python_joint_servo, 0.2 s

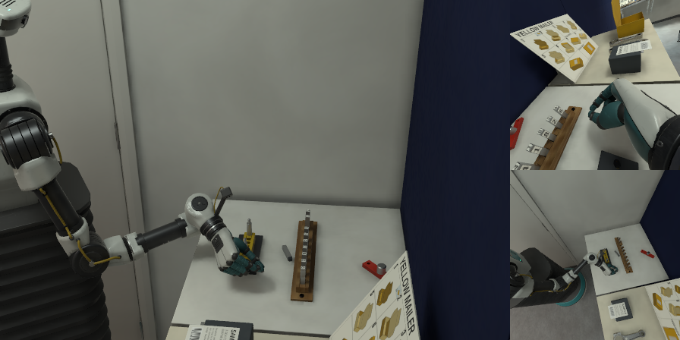R joints 12 6 87 -55 -80 143, 491 -432 70, 70 -45 -56, -54 -84 0, 0, tips 15 39 123, 17 53 125, 6 43 67, -10 41 60, -22 40 54. Torso joints 375. Base. Camera -86 -1623 1081, 38 79 -48, 90 -44 -1
arm.servo_j([0.211, 0.105, 1.527, -0.967, -1.399, 2.502])
arm.gripper.move(0.000)
arm.move_thumb(0.015, 0.039, 0.123)
arm.move_index(0.017, 0.053, 0.125)
arm.move_middle(0.006, 0.043, 0.067)
arm.move_ring(-0.010, 0.041, 0.060)
arm.move_little(-0.022, 0.040, 0.054)
torso.move(0.375)
base.move(0.000, 0.000, 0.000)

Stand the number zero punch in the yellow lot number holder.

arm.servo_j([0.217, 0.125, 1.608, -0.839, -1.397, 2.299])
arm.gripper.move(0.016)
arm.move_thumb(0.015, 0.025, 0.124)
arm.move_index(0.015, 0.068, 0.126)
arm.move_middle(0.006, 0.043, 0.074)
arm.move_ring(-0.010, 0.041, 0.065)
arm.move_little(-0.021, 0.039, 0.059)
